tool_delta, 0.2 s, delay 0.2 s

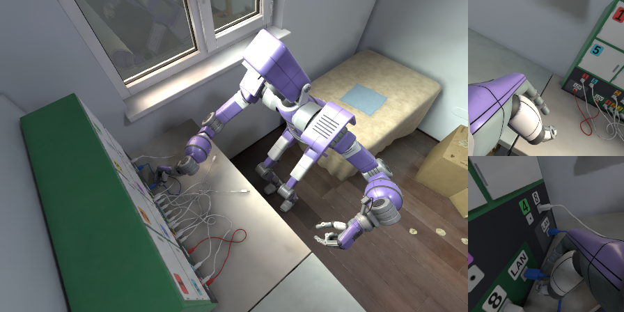R -451 963 480, -58 64 -50, -65 1 76, 9, tips 15 30 124, 15 63 125, 6 44 74, -10 40 66. L 243 843 202, -79 54 28, 33 0 94, 12, tips 15 -27 124, 15 -66 126, 7 -43 74, -10 -40 66. Base. Camera 1006, -6 84 54, 100 7 0

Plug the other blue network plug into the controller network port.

R500500500500500500492t500505500i500493500m500499499r500500501 L500500500500500500501t500500501i500500500m500500500r500501500 B500500500
